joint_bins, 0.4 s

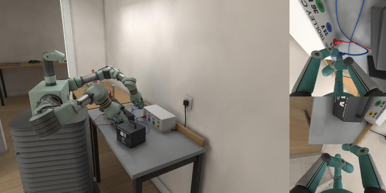R joints 136 76 -114 132 -119 87 -158, 447 -333 214, 56 10 -82, 81 14 57, 31, tips 0 29 102, 18 11 147, -18 11 147. L joints 107 16 -106 84 -128 101 -114, 619 102 129, 35 21 -92, -80 -45 -40, 18, tips 0 -28 102, 11 1 142, -12 -1 143. Torso joints 260. Base. Camera 355 -1284 685, 20 93 -31, 98 -21 1

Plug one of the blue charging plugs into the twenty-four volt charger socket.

128 128 128 128 128 128 128 57 128 128 128 128 128 128 128 128 128 116 116 129 109 128 108 107 42 128 128 128 128 128 128 128 128 128 128 128 128 128
